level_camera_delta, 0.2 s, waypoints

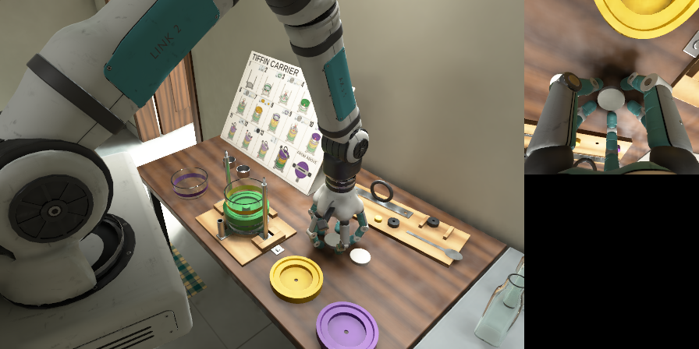R 146 610 615, 0 100 0, -15 0 99, 54, tips 0 -35 147, 33 -11 147, 21 28 146, -20 28 146, -33 -11 146. Base. Camera 1384, -2 57 82, 100 3 0

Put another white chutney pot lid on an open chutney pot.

R500502500500500500487t500505500i491503500m495493500r504493500l508503500 B500500500
